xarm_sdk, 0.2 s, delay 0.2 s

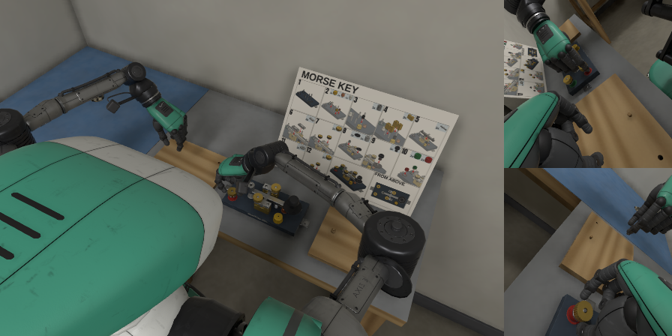R 462 87 49, 0 0 -100, 6 100 0, 16, tips 9 25 124, 22 68 125, 6 45 70, -10 41 62, -22 41 56. L 501 301 93, 0 0 -100, 6 100 0, 15, tips 15 -25 124, 15 -68 126, 6 -43 74, -10 -40 66, -21 -39 59. Base. Camera -45 -220 849, 58 28 -77, 44 -90 1
right.set_servo_cartesian([461.8, 86.8, 49.1, 179.9, -0.1, 176.3])
right.set_gripper_position(138)
right.move_thumb(8.8, 25.5, 124.3)
right.move_index(21.6, 67.6, 125.2)
right.move_middle(6.5, 44.6, 70.1)
right.move_ring(-9.5, 41.0, 61.8)
right.move_little(-21.7, 40.6, 55.8)
left.set_servo_cartesian([501.5, 300.6, 93.3, 179.7, -0.1, 176.5])
left.set_gripper_position(137)
left.move_thumb(14.7, -25.4, 124.4)
left.move_index(14.9, -68.5, 125.6)
left.move_middle(6.4, -43.1, 74.0)
left.move_ring(-10.1, -40.0, 65.9)
left.move_little(-21.1, -39.5, 59.0)
base.move(0.0, 0.0, 0.0)

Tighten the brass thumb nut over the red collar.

right.set_servo_cartesian([462.1, 86.6, 49.0, 179.9, -0.1, 176.3])
right.set_gripper_position(0)
right.move_thumb(4.9, 40.3, 123.4)
right.move_index(26.8, 52.8, 123.4)
right.move_middle(6.5, 44.5, 70.1)
right.move_ring(-9.5, 41.0, 61.1)
right.move_little(-21.5, 40.6, 55.9)
left.set_servo_cartesian([501.5, 300.4, 93.3, 179.7, -0.1, 176.5])
left.set_gripper_position(134)
left.move_thumb(14.6, -25.2, 124.4)
left.move_index(14.7, -68.3, 125.6)
left.move_middle(6.3, -43.2, 74.2)
left.move_ring(-10.1, -39.7, 65.2)
left.move_little(-20.9, -39.5, 59.1)
